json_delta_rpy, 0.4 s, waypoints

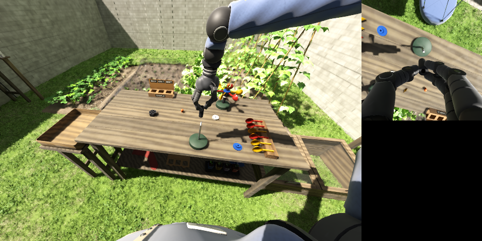R 654 -153 1107, 1 3 -100, -12 99 3, 10, tips 0 -17 176, 15 15 178, -15 17 178. Base. Camera 138 -9 1508, 72 -3 -70, -5 -100 0

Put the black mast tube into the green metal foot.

{"arm": {"position": {"x": -3.4, "y": 6.9, "z": -1.4}, "rotation": {"roll": 0.4, "pitch": 0.5, "yaw": 0.1}, "grip": 0.00, "thumb": {"thumb_x": 0.0, "thumb_y": 17.7, "thumb_z": -7.9}, "index": {"index_x": 0.0, "index_y": -13.8, "index_z": -5.2}, "middle": {"middle_x": 0.0, "middle_y": -14.8, "middle_z": -5.9}}}
